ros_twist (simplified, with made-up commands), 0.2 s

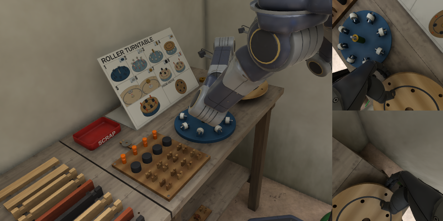R 422 -364 845, -3 71 -71, 3 -71 -71, 42, tips 15 18 124, 24 75 125, 6 75 125, -10 40 66, -21 39 59. L 413 -158 845, 3 -71 -71, 3 -71 71, 42, tips 15 -18 124, 24 -75 125, 6 -75 125, -9 -40 66, -21 -39 60. Base. Camera -106 714 1413, 61 -59 -53, -74 -67 -9

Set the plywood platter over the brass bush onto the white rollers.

right_twist: {linear: {x: -0.001, y: 0.012, z: -0.001}, angular: {x: 0.00, y: 0.00, z: 0.00}}
right_gripper: {position: 0.021}
right_thumb: {thumb_x: 0.000, thumb_y: 0.048, thumb_z: 0.000}
right_index: {index_x: 0.000, index_y: -0.052, index_z: 0.000}
right_middle: {middle_x: 0.000, middle_y: -0.054, middle_z: 0.000}
right_ring: {ring_x: 0.000, ring_y: 0.000, ring_z: 0.000}
right_little: {little_x: 0.000, little_y: 0.000, little_z: 0.000}
left_twist: {linear: {x: 0.000, y: -0.012, z: -0.001}, angular: {x: 0.00, y: 0.00, z: 0.00}}
left_gripper: {position: 0.020}
left_thumb: {thumb_x: 0.000, thumb_y: -0.052, thumb_z: 0.000}
left_index: {index_x: 0.000, index_y: 0.054, index_z: 0.000}
left_middle: {middle_x: 0.000, middle_y: 0.058, middle_z: 0.000}
left_ring: {ring_x: 0.000, ring_y: 0.000, ring_z: 0.000}
left_little: {little_x: 0.000, little_y: 0.000, little_z: 0.000}
cmd_vel: {linear: {x: 0.000, y: 0.000}, angular: {z: 0.00}}
